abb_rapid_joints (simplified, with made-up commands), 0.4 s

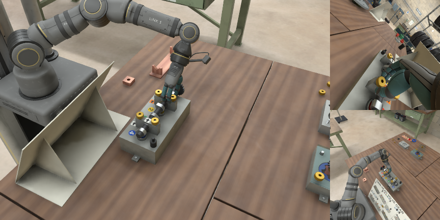R joints -55 65 -54 57 14 91 112, 520 159 977, 0 0 -100, -13 -99 0, 32, tips 12 17 105, 18 61 105, 3 61 105. Torso joints 593. Base. Camera 836 -501 1635, -33 63 -70, 88 47 0
MoveAbsJ [-54.5,64.8,-54.1,56.7,13.6,91.2,111.7], v10, fine, tool0;
g_MoveTo 31.5;
Set_thumb [11.7,17.0,104.5];
Set_index [17.5,61.3,105.4];
Set_middle [3.0,61.0,104.9];
Set_torso [592.9];
Set_base [0.0,0.0,0.0];

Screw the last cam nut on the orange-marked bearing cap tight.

MoveAbsJ [-60.9,56.0,-58.7,63.2,9.2,91.2,111.9], v150, fine, tool0;
g_MoveTo 30.7;
Set_thumb [12.1,17.9,104.5];
Set_index [17.6,61.9,104.7];
Set_middle [3.0,61.1,104.8];
Set_base [0.2,0.0,0.0];
